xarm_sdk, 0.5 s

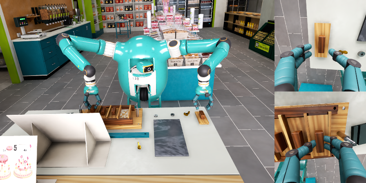R 390 -310 102, 2 -6 -100, -1 -100 6, 15, tips 0 -18 144, 12 15 146, -12 15 146. L 388 376 81, 0 4 -100, -1 -100 -4, 46, tips 0 32 145, 12 -31 147, -12 -31 147. Base. Camera 1518 65 696, -91 -7 -40, -5 100 -5
right.set_servo_cartesian([390.4, -310.0, 102.4, 176.8, -0.9, -0.5])
right.set_gripper_position(104)
right.move_thumb(0.0, -17.8, 144.5)
right.move_index(11.5, 14.5, 146.3)
right.move_middle(-11.5, 14.8, 145.8)
left.set_servo_cartesian([387.7, 375.9, 80.6, -177.6, 0.3, -0.7])
left.set_gripper_position(308)
left.move_thumb(0.0, 31.9, 145.2)
left.move_index(11.5, -31.0, 146.9)
left.move_middle(-11.5, -30.9, 146.6)
base.move(0.0, 0.0, 0.0)

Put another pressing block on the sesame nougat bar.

right.set_servo_cartesian([389.4, -309.9, 89.0, 176.8, -0.8, -0.5])
right.set_gripper_position(3)
right.move_thumb(0.0, 13.6, 126.9)
right.move_index(11.5, -11.5, 133.3)
right.move_middle(-11.5, -9.2, 133.9)
left.set_servo_cartesian([387.5, 376.0, 79.7, -177.6, 0.3, -0.7])
left.set_gripper_position(307)
left.move_thumb(0.0, 32.1, 145.3)
left.move_index(11.5, -31.1, 146.8)
left.move_middle(-11.5, -31.0, 146.5)
